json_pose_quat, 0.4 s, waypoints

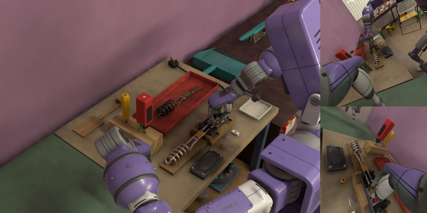R 456 -94 902, 0 0 -100, 73 69 0, 2, tips 14 35 124, 17 59 125, 6 44 64, -10 42 56. L 435 324 983, 1 0 -100, -23 97 0, 66, tips 15 8 124, 16 -102 125, 6 -43 74, -10 -40 66. Base. Camera -154 909 1926, 51 -57 -64, -74 -68 2
{"right": {"position": [0.456, -0.094, 0.902], "rotation": [0.000, 0.396, 0.918, 0.000], "gripper": 0.002, "thumb": [0.014, 0.035, 0.124], "index": [0.017, 0.059, 0.125], "middle": [0.006, 0.044, 0.064], "ring": [-0.010, 0.042, 0.056]}, "left": {"position": [0.435, 0.324, 0.983], "rotation": [0.004, -0.114, 0.994, -0.001], "gripper": 0.066, "thumb": [0.015, 0.008, 0.124], "index": [0.016, -0.102, 0.125], "middle": [0.006, -0.043, 0.074], "ring": [-0.010, -0.040, 0.066]}, "base": [0.000, 0.000, 0.000]}

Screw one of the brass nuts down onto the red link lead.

{"right": {"position": [0.455, -0.093, 0.902], "rotation": [0.000, 0.395, 0.918, 0.000], "gripper": 0.005, "thumb": [0.014, 0.032, 0.124], "index": [0.017, 0.062, 0.125]}, "left": {"rotation": [0.004, -0.114, 0.994, 0.000], "middle": [0.006, -0.044, 0.074]}}
